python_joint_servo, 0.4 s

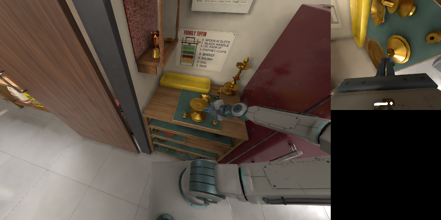R joints 105 51 81 136 -24 12 -135, 457 -136 126, 64 39 -66, -59 -31 -75, 3. Torso joints 524. Base. Camera 1 147 671, 65 -2 -76, -4 -100 0
arm.servo_j([1.833, 0.882, 1.412, 2.380, -0.417, 0.209, -2.364])
arm.gripper.move(0.003)
torso.move(0.524)
base.move(0.000, 0.000, 0.000)

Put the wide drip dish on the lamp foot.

arm.servo_j([1.886, 1.068, 1.392, 2.356, -0.429, 0.295, -2.598])
arm.gripper.move(0.000)
